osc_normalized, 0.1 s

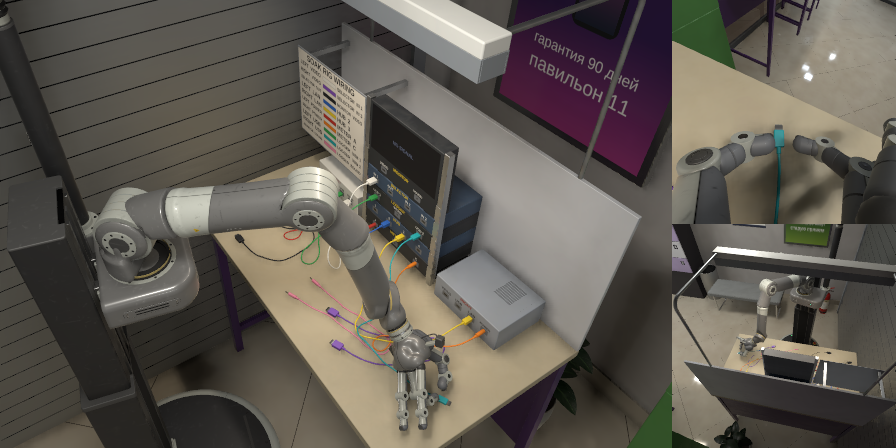R 651 -347 32, 32 -64 -70, -82 -56 13, 20, tips 0 -23 158, 30 124 157, 0 21 161, -30 125 157. Camera 146 -994 1338, 25 68 -69, 94 -35 0

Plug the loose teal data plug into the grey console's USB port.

[0.004, 0.014, -0.027, 0.000, 0.000, -0.071, 0.73, 0.000, 0.000, 0.000, 0.000, 0.000, 0.000, 0.000, 0.000, 0.000, 0.000, 0.000, 0.000]
